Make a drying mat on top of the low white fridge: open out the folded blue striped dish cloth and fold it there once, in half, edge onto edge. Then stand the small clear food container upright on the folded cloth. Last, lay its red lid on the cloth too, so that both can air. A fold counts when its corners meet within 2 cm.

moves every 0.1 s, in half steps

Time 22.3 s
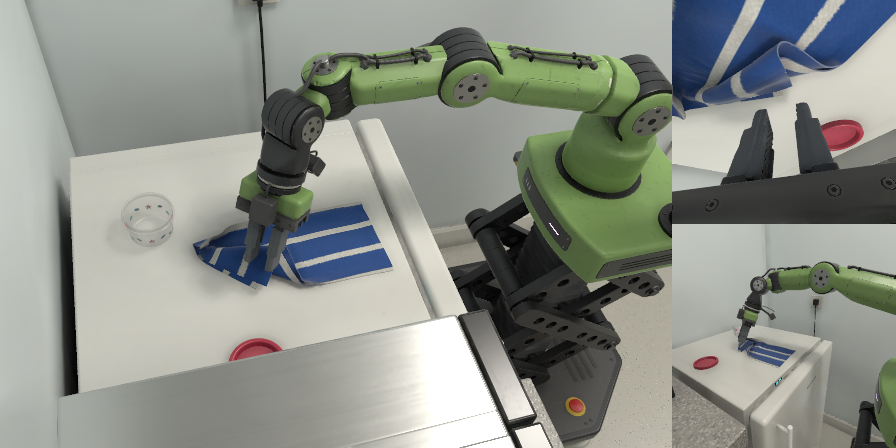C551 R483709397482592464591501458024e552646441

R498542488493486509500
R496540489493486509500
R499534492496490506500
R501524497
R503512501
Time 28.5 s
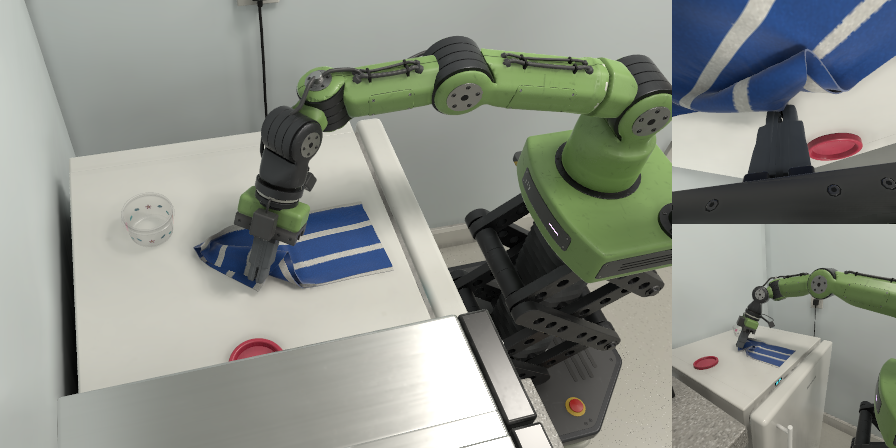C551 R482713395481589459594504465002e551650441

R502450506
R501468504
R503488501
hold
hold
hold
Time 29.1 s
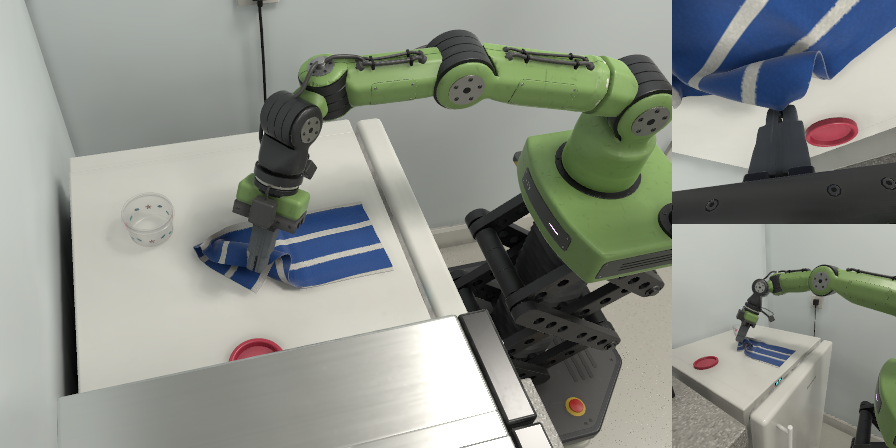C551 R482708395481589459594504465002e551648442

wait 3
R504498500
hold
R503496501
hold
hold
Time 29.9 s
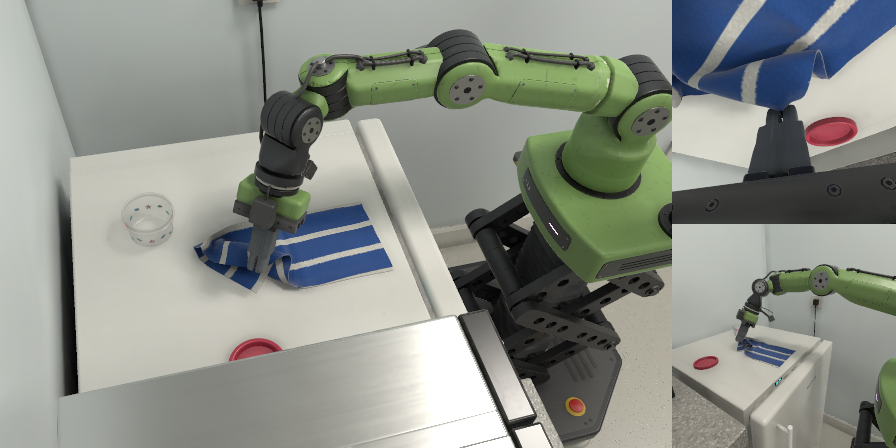C551 R482708395481589459594504465002e551648442

hold
R495490510503516501500
R486478525503534503500
R475460540501548504500
R463450559499558503500
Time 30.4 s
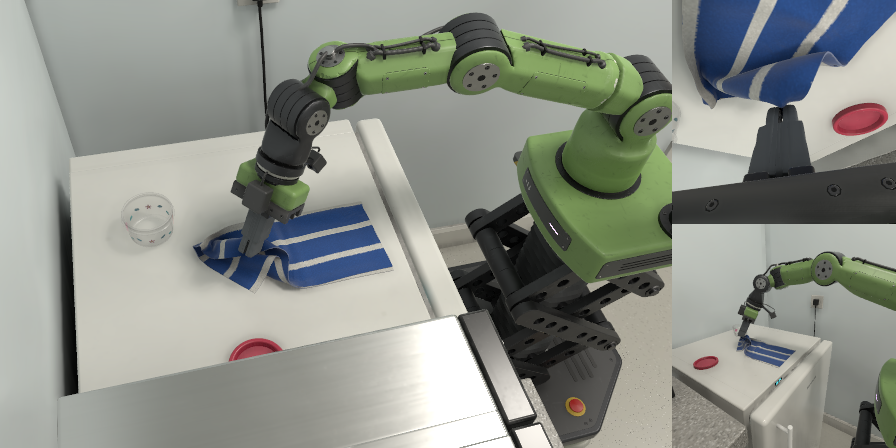C551 R478703401469589466581506442002e554640440

R453448572495560504500
R448452582493556505500
R447464585491552505500
R444476588490552506500
R445490590488550507500
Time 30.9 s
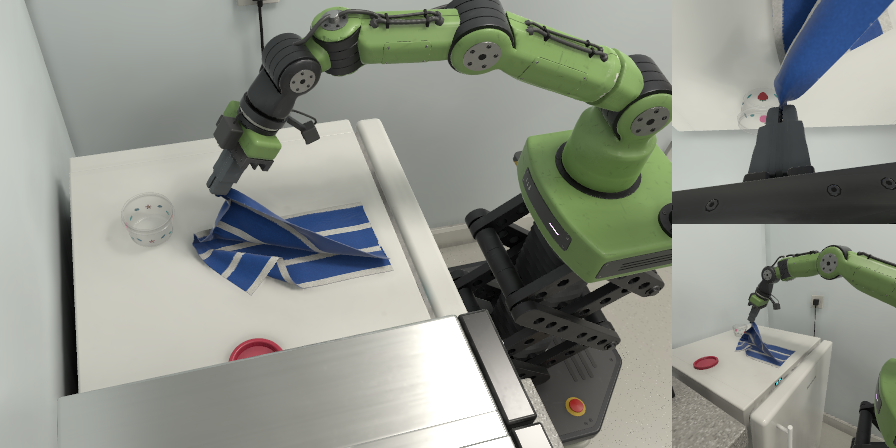C551 R463694423452585480542502409002e555636446

R445502592486550509500
R446518589485550512500
R449530586483548513500
R455548577482546515500
R461560571485542517500
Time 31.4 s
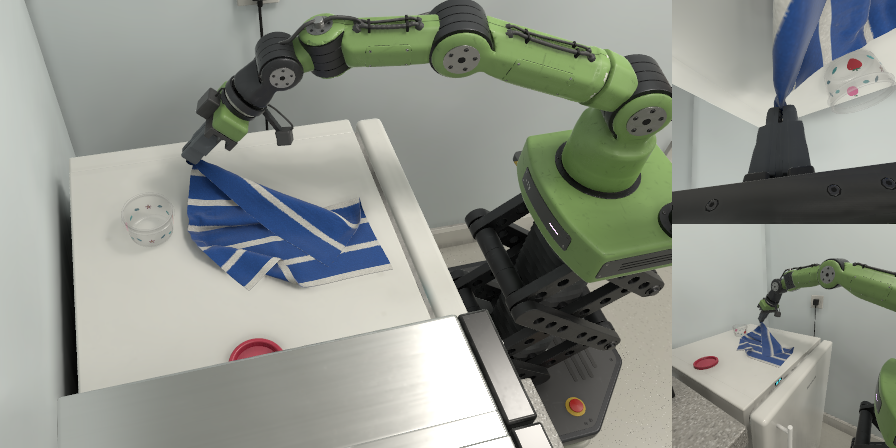C551 R451700443438578491504491400002e551643453

R472562549490530512500
R482560532495518508500
R491550516498508505500
R497538510
R501520504
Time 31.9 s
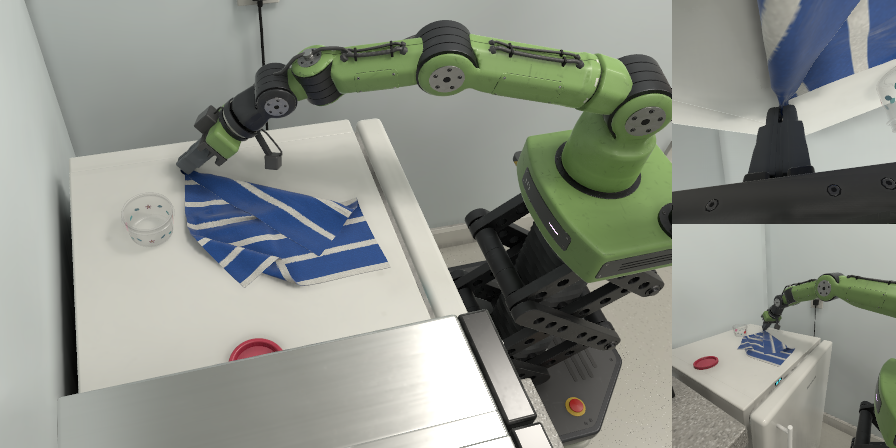C551 R446715452432573497489486402002e549653455

R503506501
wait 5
R502496499
hold
hold
hold
R503498501500500500514
hold
hold
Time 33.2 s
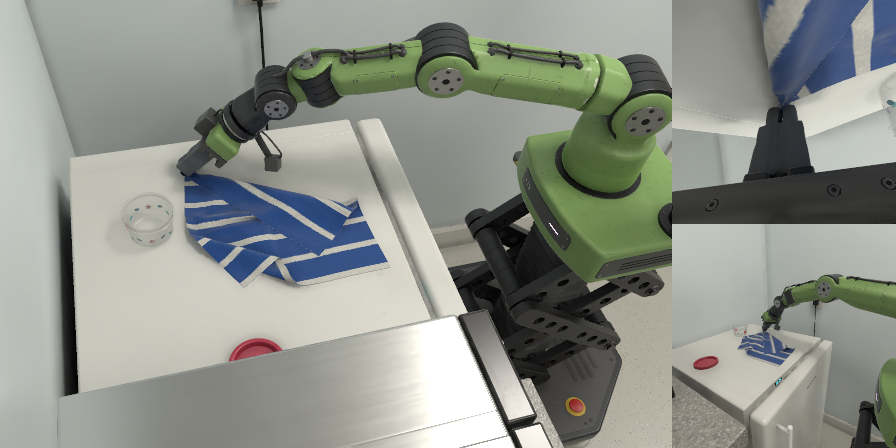C551 R446716452432573497489486402002e548654455

hold
hold
hold
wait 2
R500496504501500504500
R492496514500500506500
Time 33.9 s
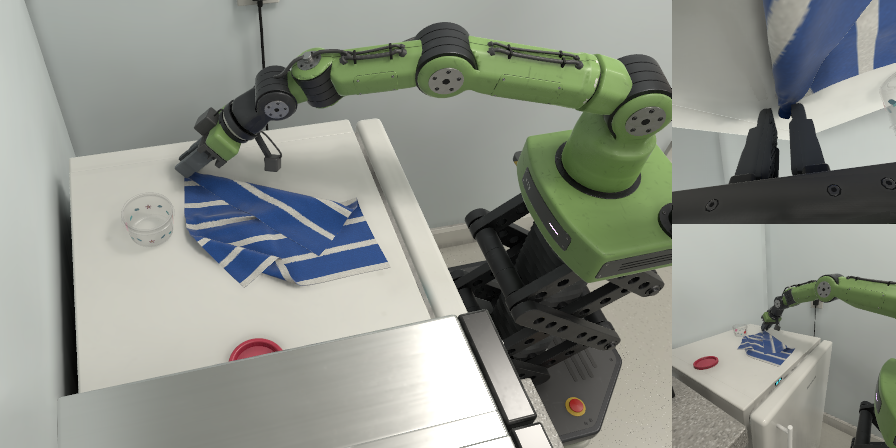C551 R445716452431572498489487402016e548654455

R486488518499500509500
R486476518499500509500
R491464514500500506500
R495460508500500504500
R508466499500498500506
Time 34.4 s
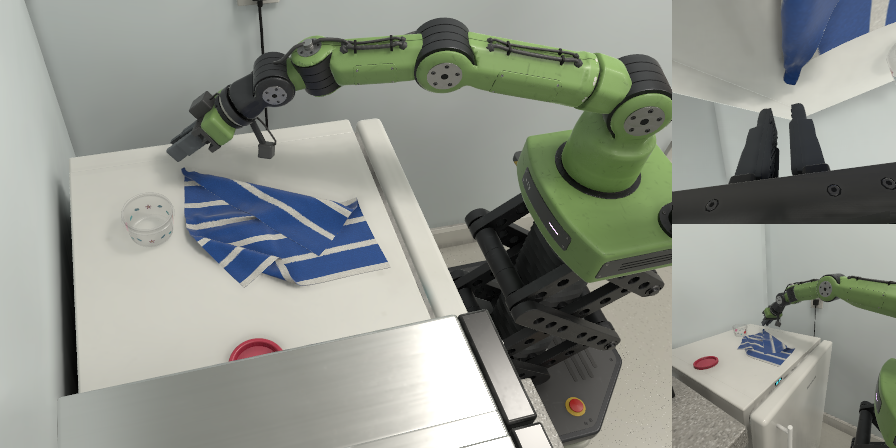C551 R442709456427568497490485402016e548654457

R529476487503496492500
R555478475507492484500
R576476462508490477500
R589474457510488475500e534420466
R593476452510484475500e537428462
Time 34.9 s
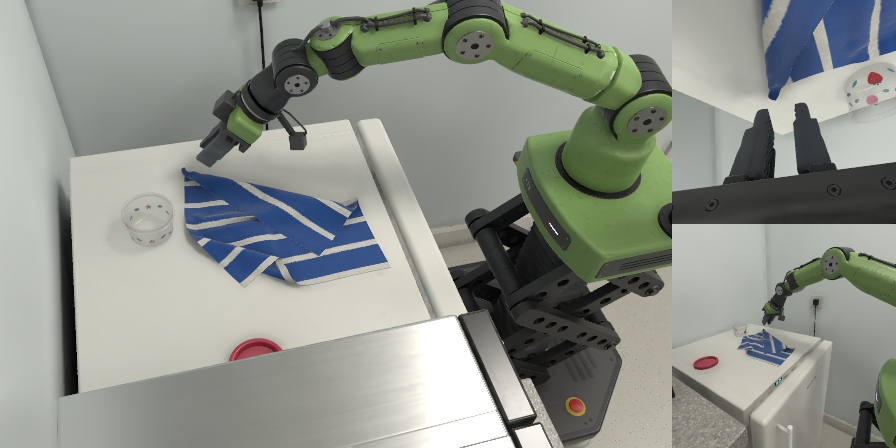C551 R459704447440580496497493400022e555636451

R594482449508484476500e537438462
R593488445508484476500
R591496441507484478500
R588502440506482483500
R588506438506482483500
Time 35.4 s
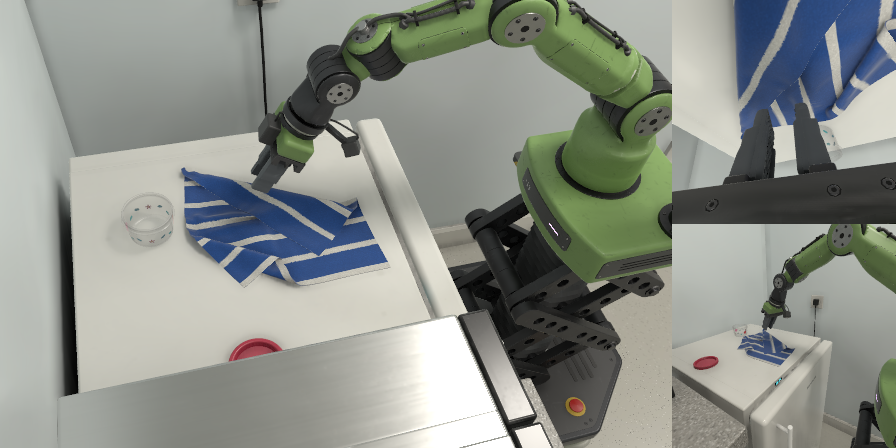C551 R482702431456589494512499401022e565621442

R585506437505482485500
R585508437505482485500
R583508438505484485500
R574506446503486486500
R557504459503488490500
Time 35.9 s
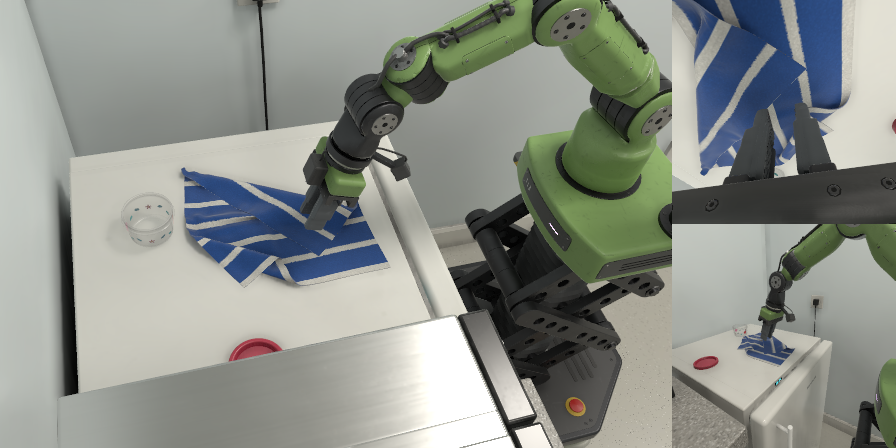C551 R503705415468594492526500403022e574614434

R537502475502492493500
R517500489
hold
hold
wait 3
R500498504
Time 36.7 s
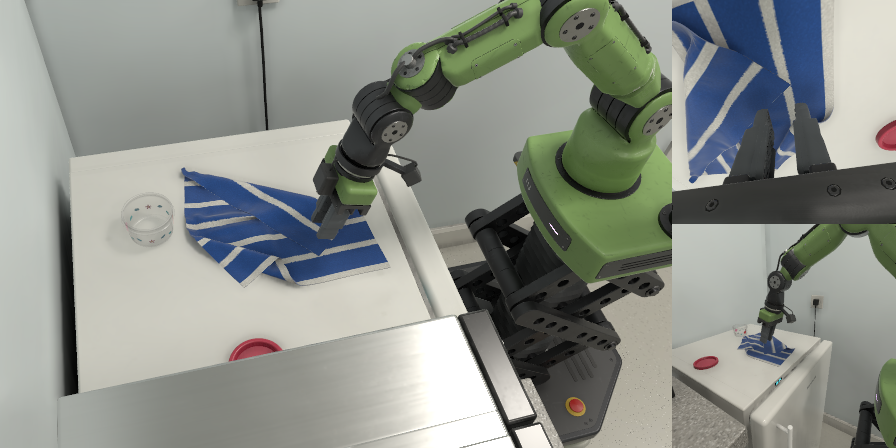C551 R506705413471595492528500404022e575613432

hold
hold
hold
R494516502500502496500
R488536502502506489500
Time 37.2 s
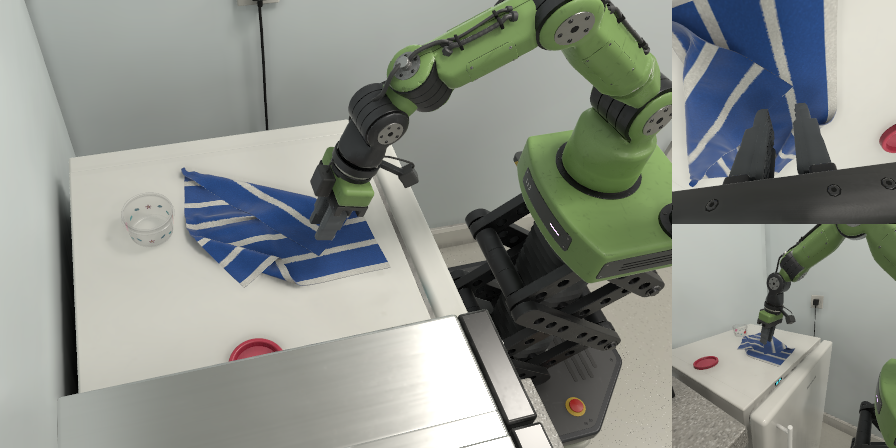C551 R505708413473596492527500404022e574614432

R483548500504508483500
R483548500504508483500
R490542502502506489500
R496530501500504496500
R501514502
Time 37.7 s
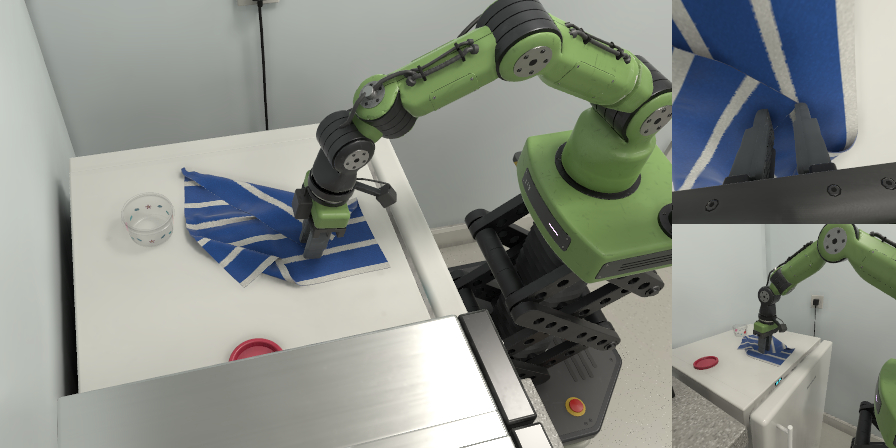C551 R502718413483598496522500402022e565626431

R501502502500500500500
R501500502500500500490
R501500502500500500490
R503500501500500500490
hold
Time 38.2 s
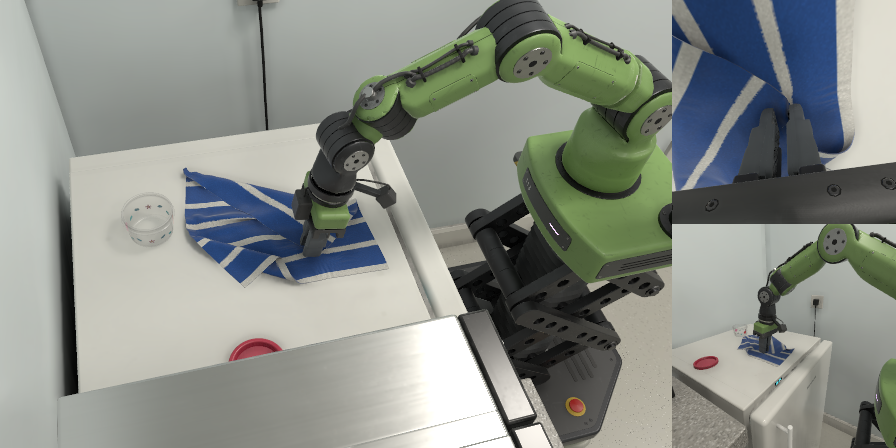C551 R502719413483598496522500402012e565626431

R503500501500500500494
R501500502500500500494
hold
hold
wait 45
R501498502500500500518
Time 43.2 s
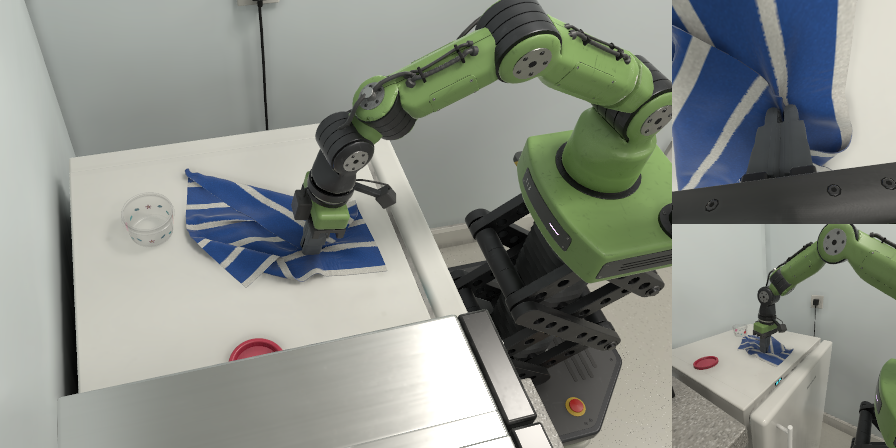C551 R502719413483599496522500402004e565626431

R501496502
R501494502
R503490503
R503490503
R503492501
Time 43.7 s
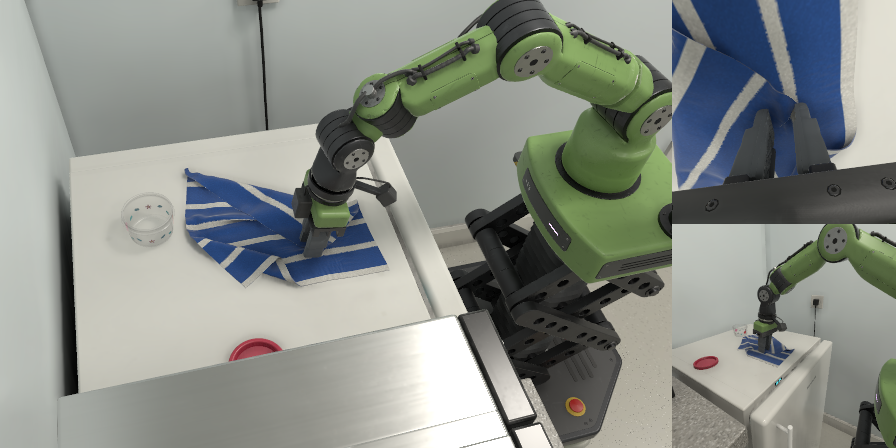C551 R502718413483599496522500402022e565626431

hold
hold
hold
R504504505
R508508505498500501478
hold
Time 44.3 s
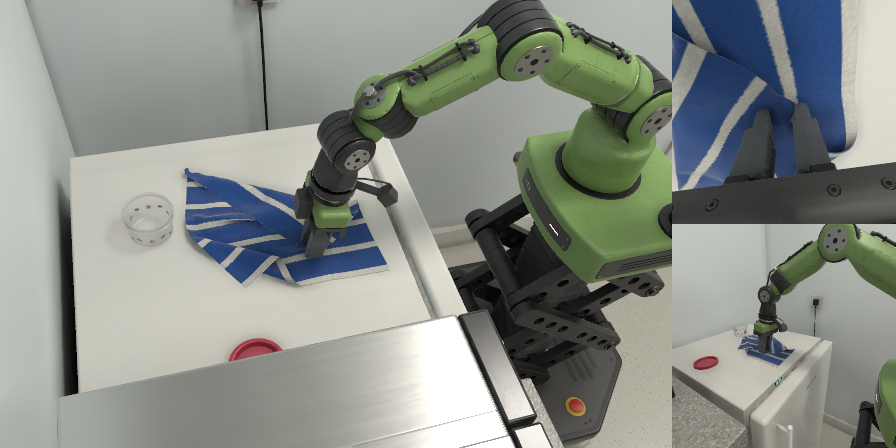C551 R502719413483599496522500402022e565625431

hold
hold
hold
hold
hold
hold
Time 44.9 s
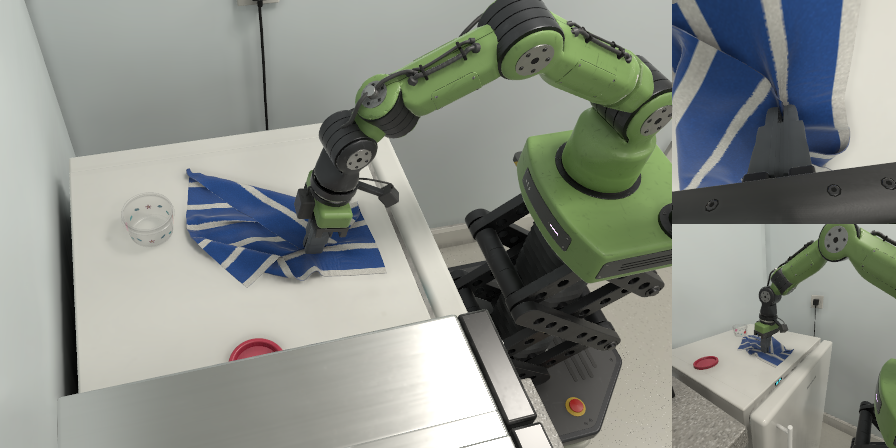C551 R503719413483598496522500402003e565625431

R502490506
R501482508
R501476508
R500478506
R500486506
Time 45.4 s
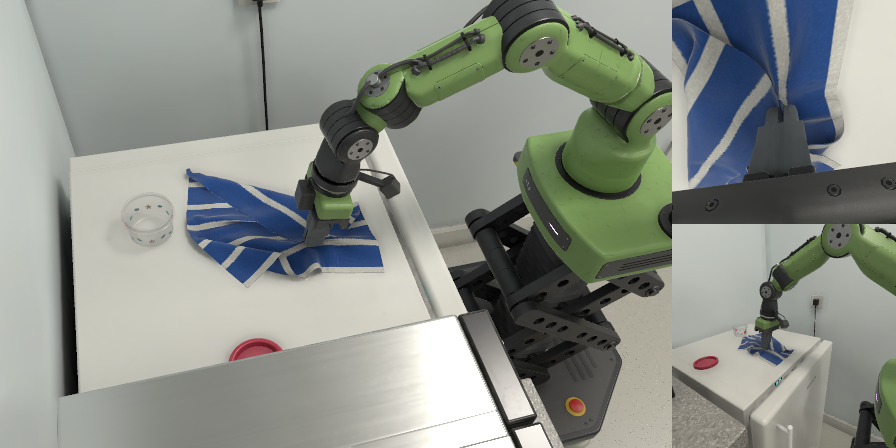C551 R503715414483598496522499402003e566623432

hold
R501496502
hold
hold
R502506499
R503514497
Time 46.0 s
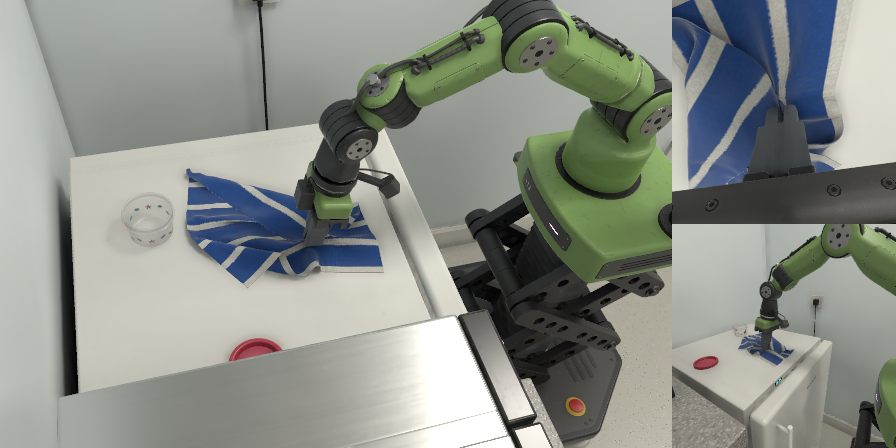C551 R503715414483598496522499402003e566623432

R502516495
R502514495500500500523
hold
hold
hold
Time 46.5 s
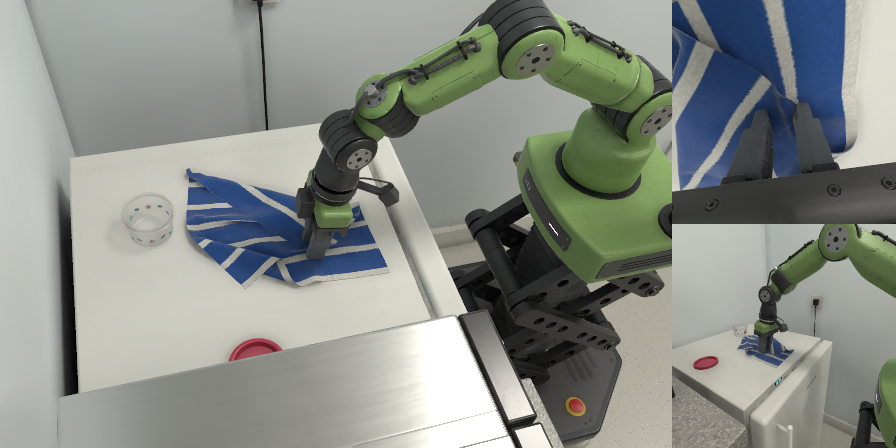C551 R503718413483599496522500402026e565625431

hold
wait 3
R501494502
R501492502
R503486503
R507472508
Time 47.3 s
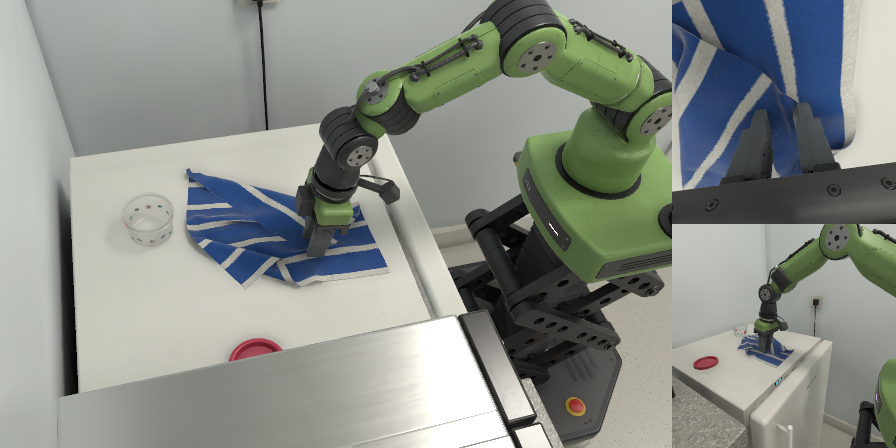C551 R503716413483599496522500402026e566624431

R513460512501504502500
R521458522501524508500
R526460529501546515500
R529466532501558519500
R529472530501558519500
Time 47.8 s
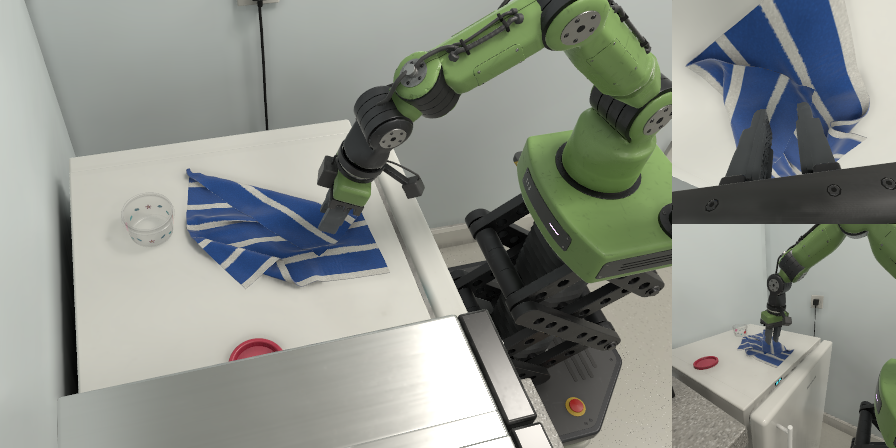C551 R509707419472596504488501401026e575613431

R523478526501548515500
R516484520502536510500
R509492512500520506500
R504496505
hold
hold
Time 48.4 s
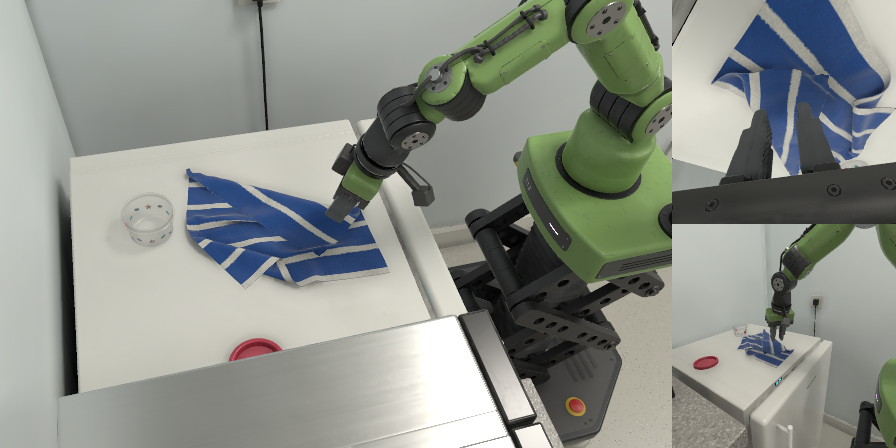C551 R512704422468594511466500406026e581609430

R509508514497502493516
R518520525494506483500
R523528536491510476500
R525532537490512474500
R522532528493508481500
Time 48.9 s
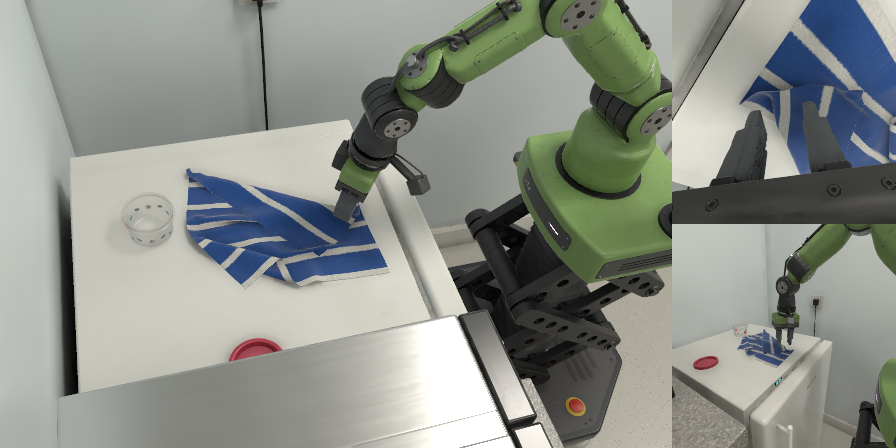C551 R517711429485599507459500409042e576611435

R512530515496504491500
R507528506499502496500
R503522501
R501512502
hold
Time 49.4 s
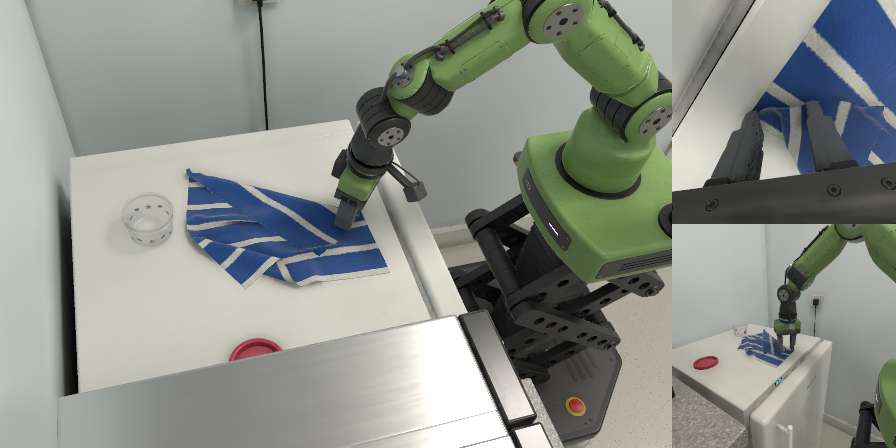C551 R517717430487599506458500409042e572615436

hold
R503498501500500500490
R503498501500500500490
R501498502500500500490
hold
R501498502500500500490
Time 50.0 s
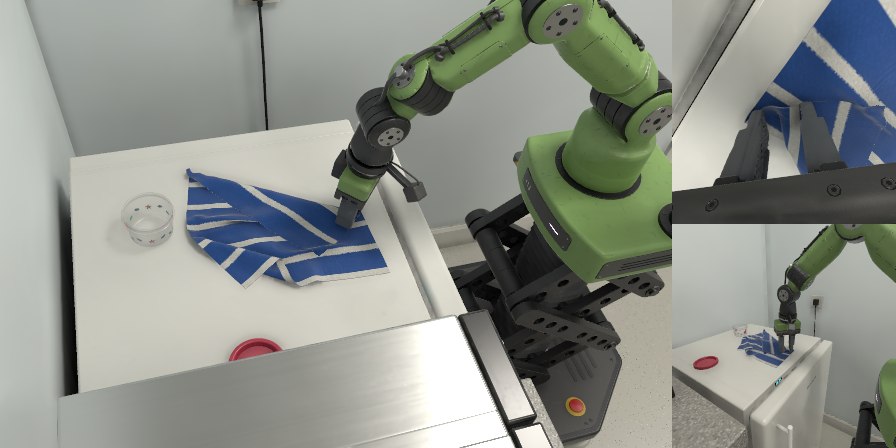C551 R517717430488599506458500409032e572615436

R503498501500500500490
R503496501500500500490
R501496502500500500490
R501498502500500500490
R501498504498500501492
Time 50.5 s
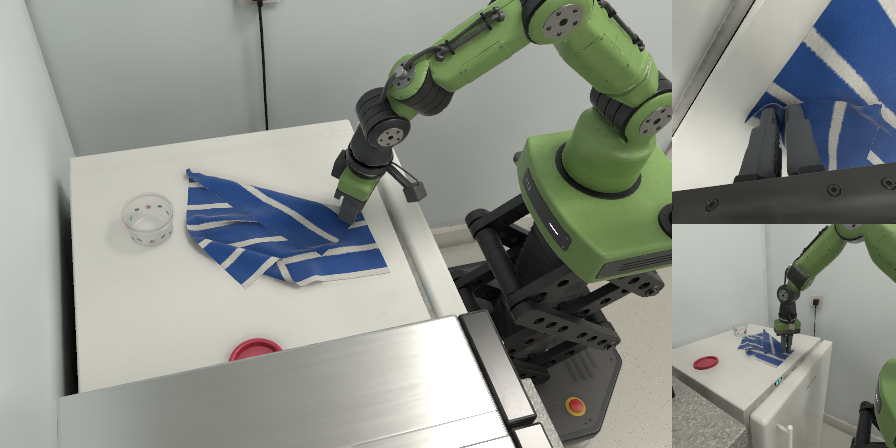C551 R517717430488599506458501409007e572615436

R503498501498500501494
hold
hold
R501498502
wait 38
R500482511
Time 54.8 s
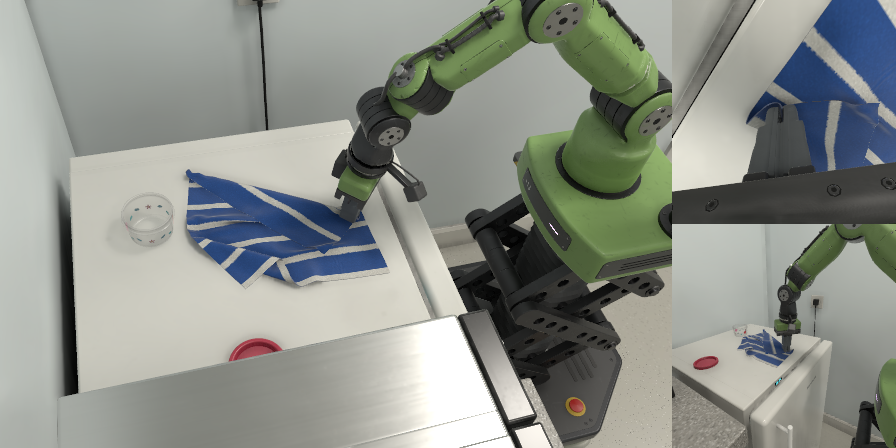C551 R518717430487599506458500409003e572615436

R500470523
R500470539
R498482550
R496496551
R496508545
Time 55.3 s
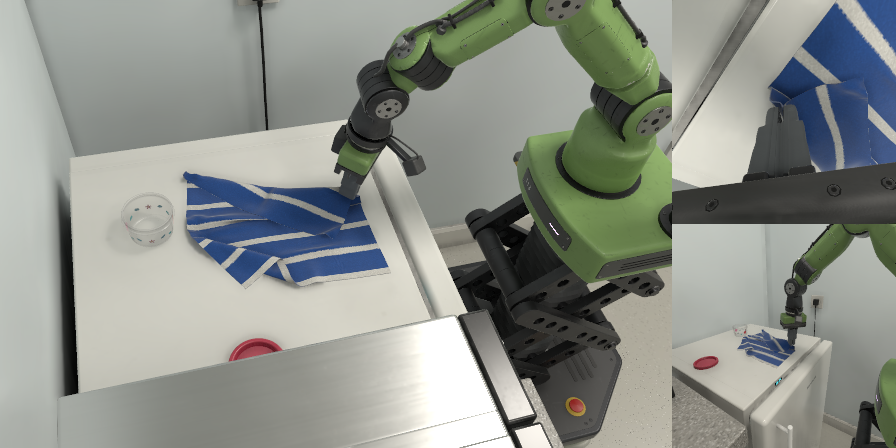C551 R517712439487599506458500409003e573611442

R497516536
R500518528
R502510516
hold
R501498502
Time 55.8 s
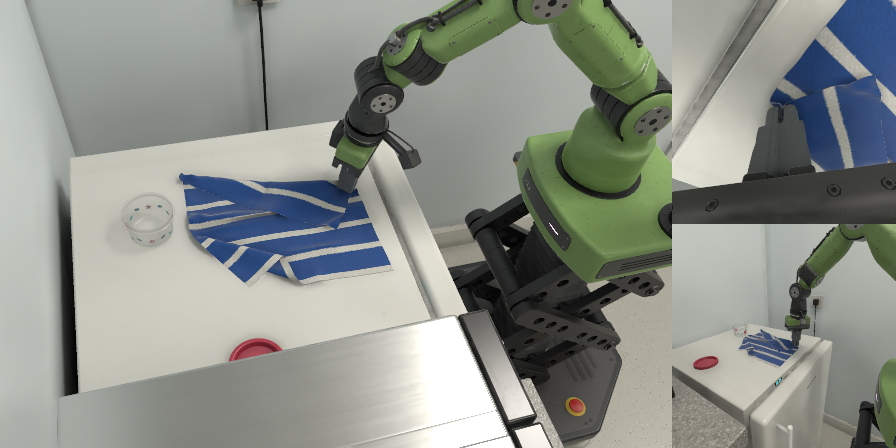C551 R516716445487599506458500409003e571613444

hold
R501498502500500500521
hold
R503498501
hold
hold
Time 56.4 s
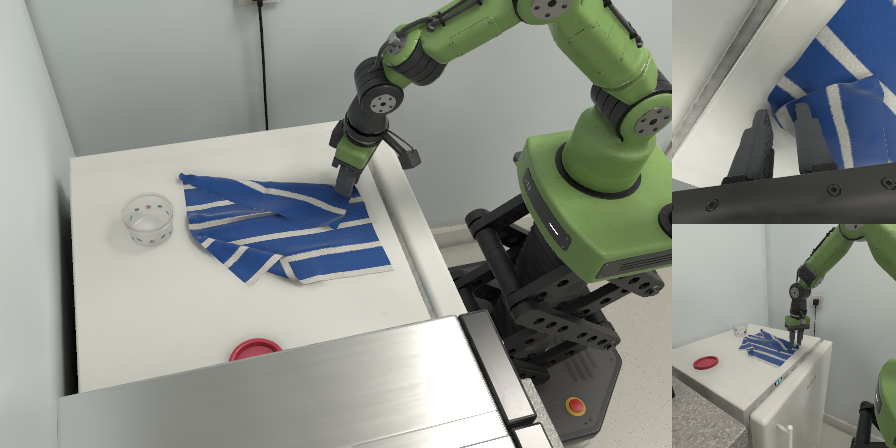C551 R516716445487599506458500409024e571613444

R501496502
R501492502
R501488502
R502484499
R500472496500498500500
R496462489501492502500
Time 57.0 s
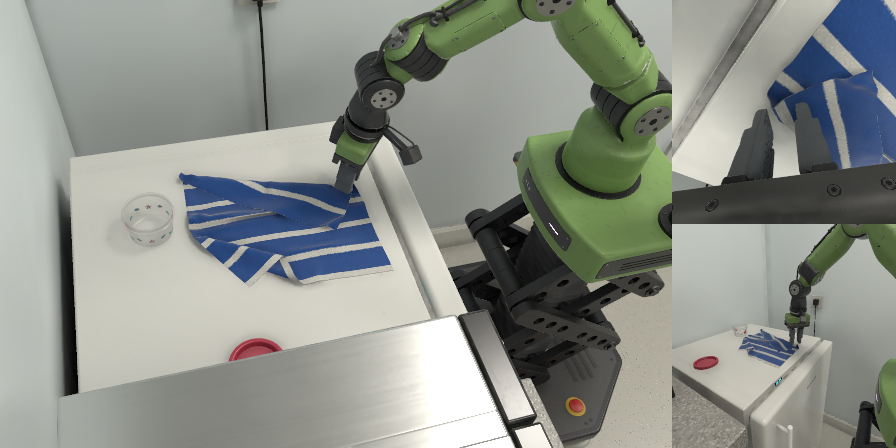C551 R516712445487599506459500409024e573611444

R492472479499470503500
R489486472500448504500
R490496469500438506500
R490498468498436507500
R492498467498436507500
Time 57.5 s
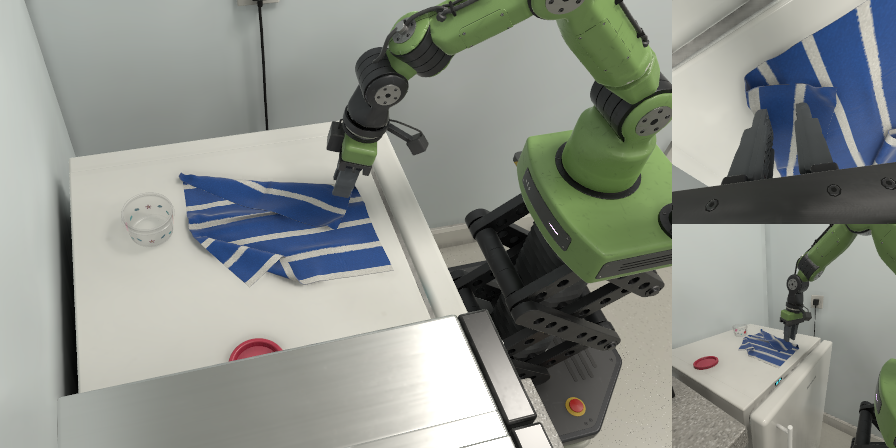C551 R514709438483598500496499400024e574610443

R492498467498436507500
R493498466498436507500
R495498470498438507500
R497498475500450504500
R498498484499464503500
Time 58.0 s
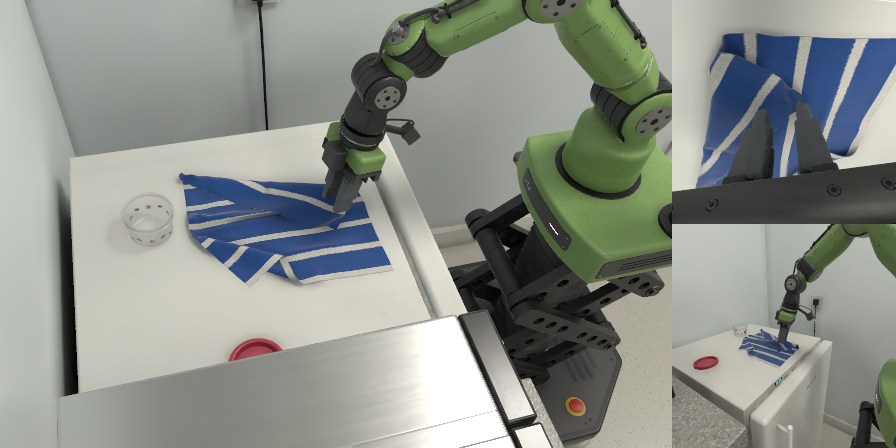C551 R511709429481597487554500416024e573612442

R499498492499482503500
hold
hold
R503498501500500500500
R503500501
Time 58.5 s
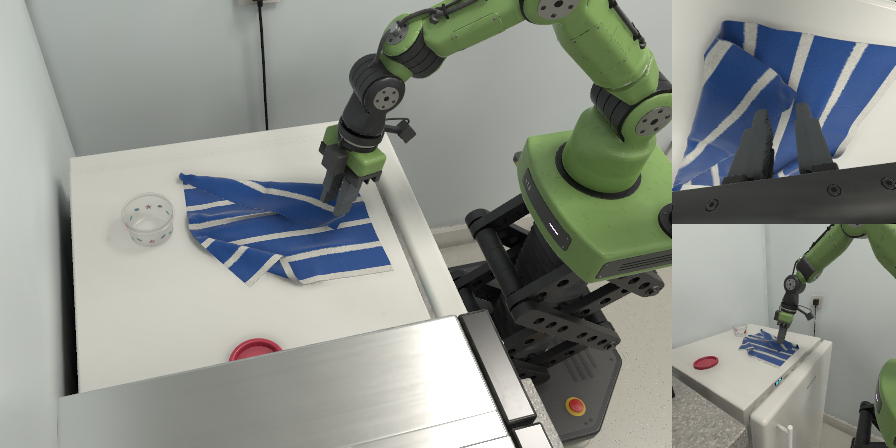C551 R511709428481597486561500421024e573612442

R499512496502502495500
R495524493505504492500
R492532490509504490500
R495534491509504490500
R498528494
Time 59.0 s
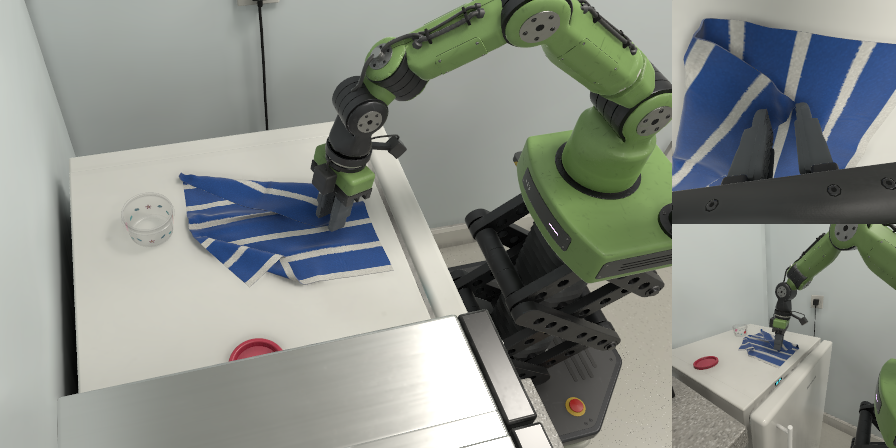C551 R509717425488599492559500419024e568618439

R500520500501502497500
hold
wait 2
R501498502500500500490
R501498502500500500490
R501498502500500500490
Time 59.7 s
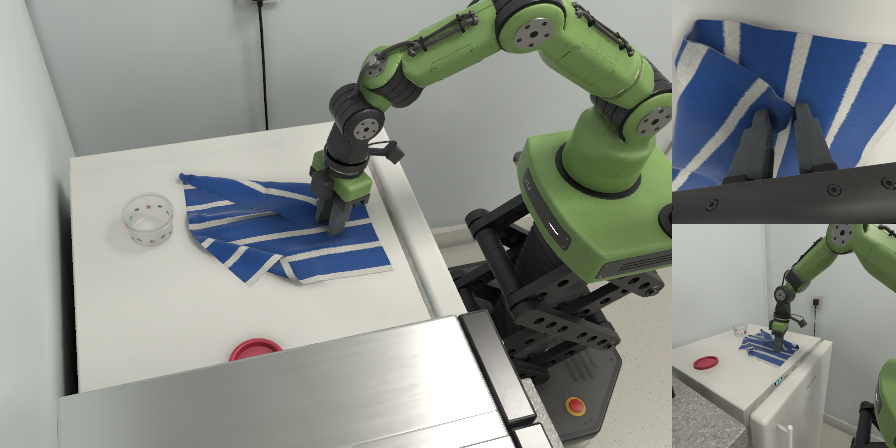C551 R509719425489599492558500419020e566620438

R501498502500500500490
R503498501500500500493
R503498501500500500495
hold
hold
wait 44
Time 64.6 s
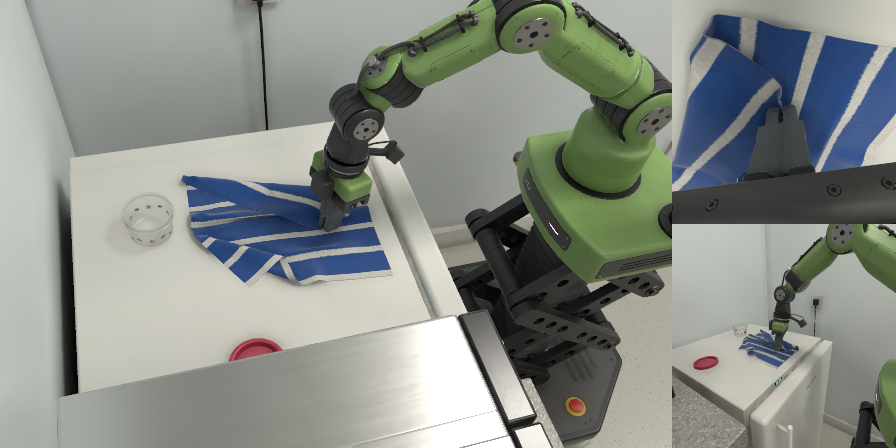C551 R509719425489599492558500419003e566620438

R501478515
R503456529
R503444552
R506444573502500499500
R506456588504500499500
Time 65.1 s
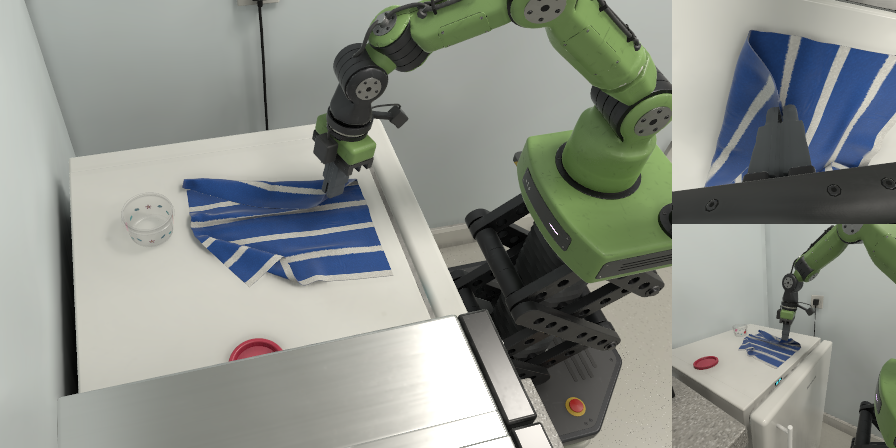C551 R510708437489599493558501419003e570614444

R506472594504500499500
R506498594504500499500
R504520588504500499500
R503534576
R504534561502500499500
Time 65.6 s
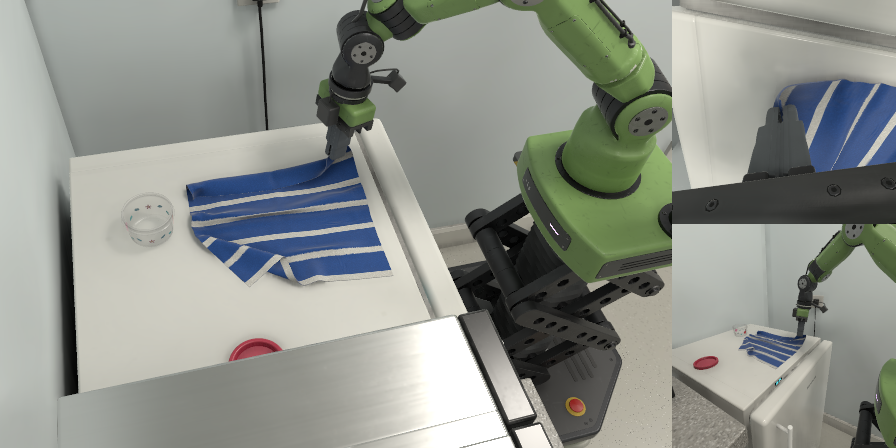C551 R511711460490599496558502419003e569614453

R503530548
R504526539503500501500
R505526535
R503522531
R503512520
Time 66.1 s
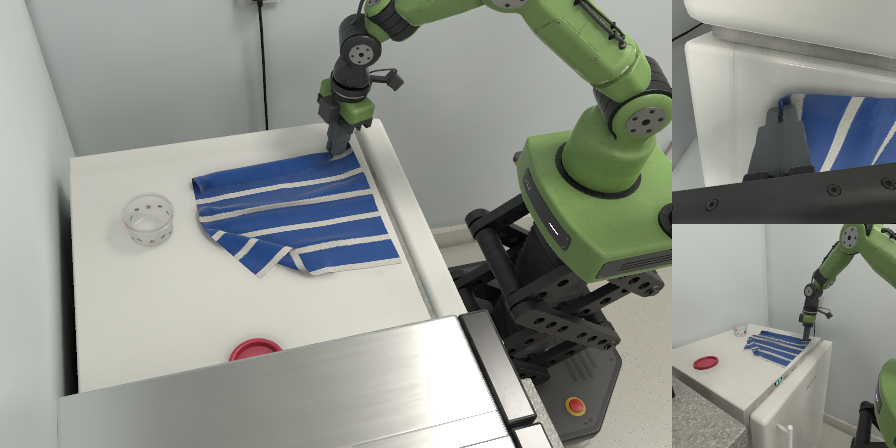C551 R512718469490599497558503419003e565618457

R500502506
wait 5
R502498499
hold
hold
hold
R502498499500500500513
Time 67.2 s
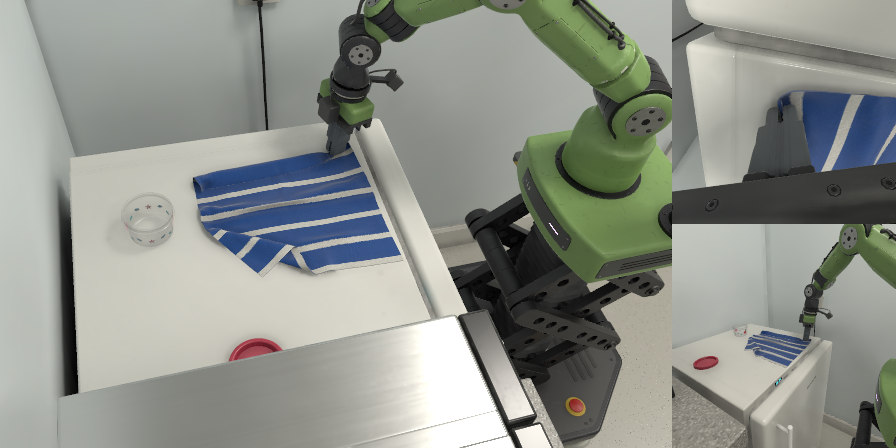C551 R512718469490599497558503419003e565618457

hold
hold
hold
hold
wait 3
R503496507
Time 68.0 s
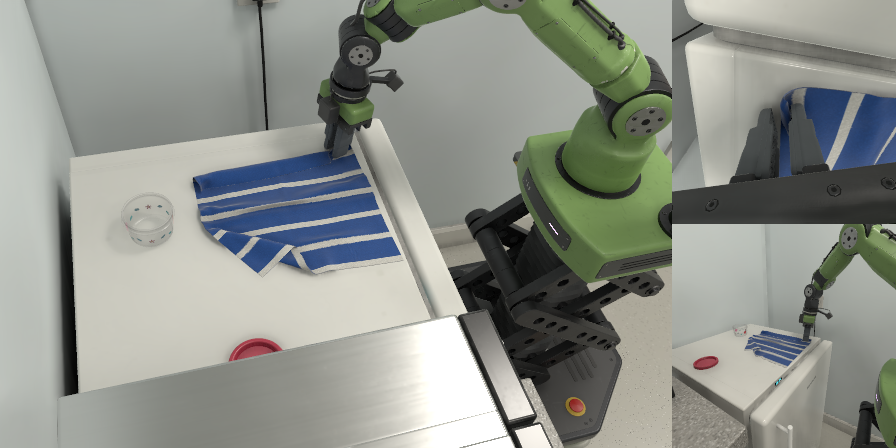C551 R512718469490599497558503419016e565618457

R507496519
R508490527
R508480527
R506468521
R505460513
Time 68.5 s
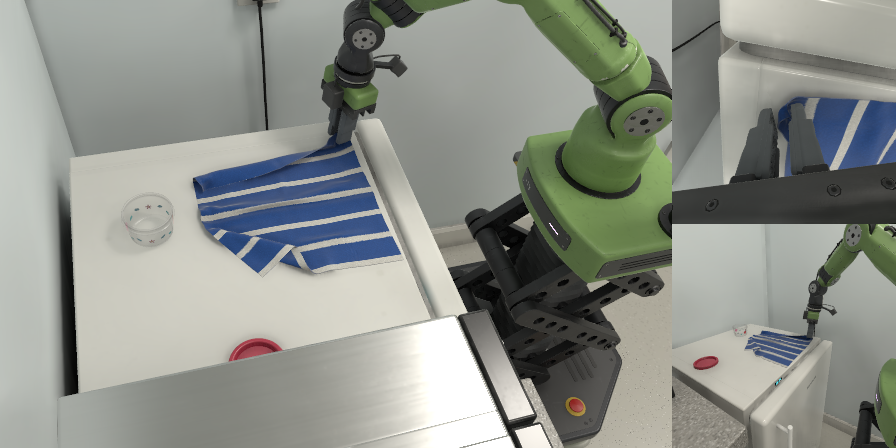C551 R513715475490599497558503419016e567616460

R497460497501500502506
R486464473499500503500
R474464448498496505500
R462456424497494510500
R457460410495494510500
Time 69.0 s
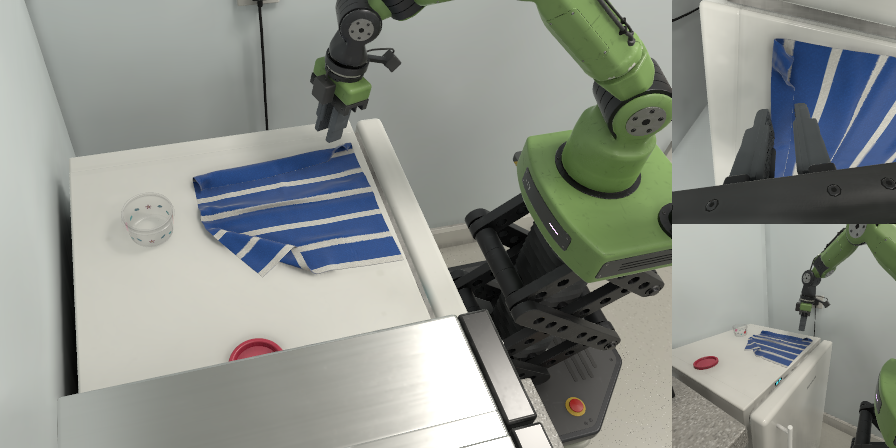C551 R506703463485599495560505420022e570613457

R457474399493492509500
R455492395488488509500
R457502394488488509500
R459504394486488509500
R459506394486488509500
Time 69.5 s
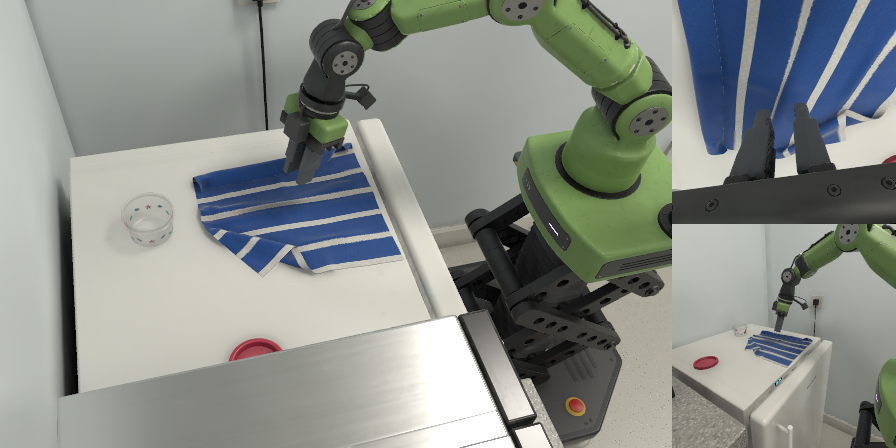C551 R494703434478596484568503426022e566618450

R459506394486488509500
R457506394488488509500
R457506394488488509500
R458506396486488509500
R464506407488490507500
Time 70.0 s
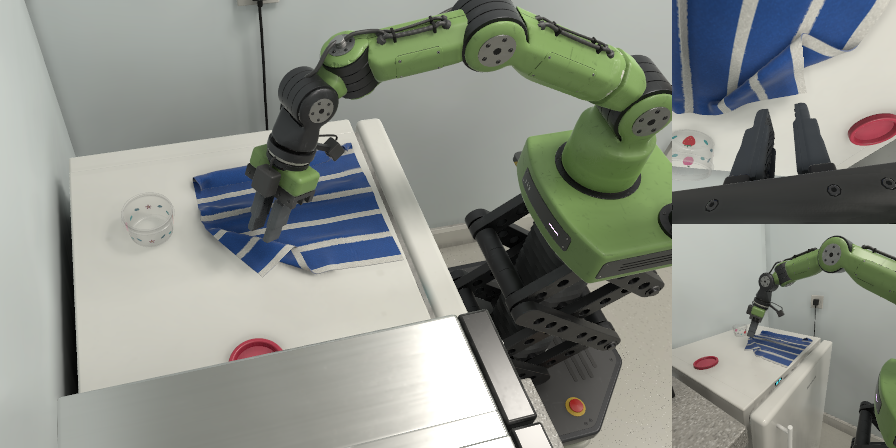C551 R483705409474593472575501433022e558632443

R471504425490492506500
R482500453493496505500
R493498481
hold
hold
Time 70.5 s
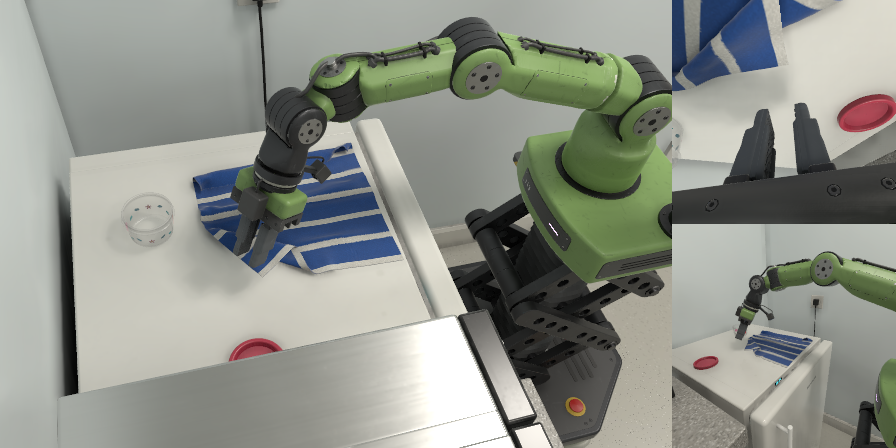C551 R479706398473590467577500436022e554641439

hold
hold
hold
R501496504
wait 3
R505516507502500499500
R508536510505502496500
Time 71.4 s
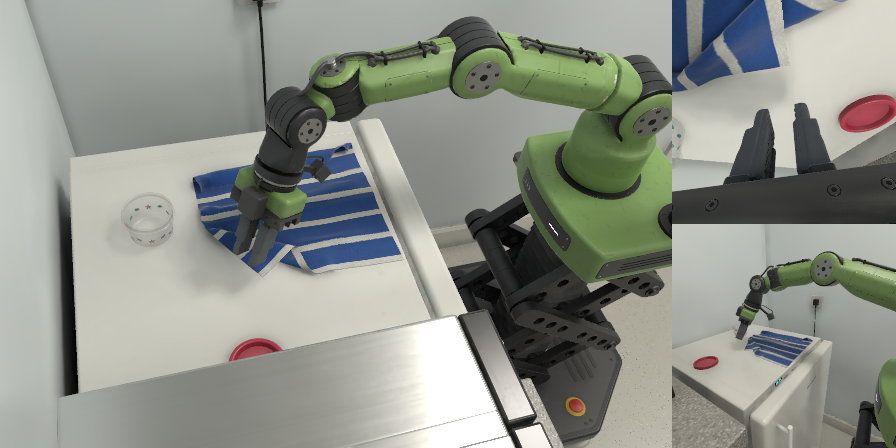C551 R479706398473590467577500436022e554641439

R509550512507504495500
R509550512507506495500
R505538509
R504524505
R501510504
